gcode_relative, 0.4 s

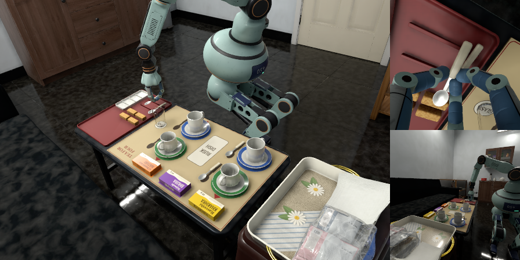R -280 -443 491, -1 -1 -100, 100 -6 -1, 6, tips 0 -16 146, 8 5 145, -5 4 145. Base. Camera 741 -1175 1240, -57 55 -62, 74 67 -8

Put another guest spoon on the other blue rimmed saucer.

G91 G1 X83.2 Y-3.6 Z50.1 A-0.1 B-0.2 C-1.3 S0.0
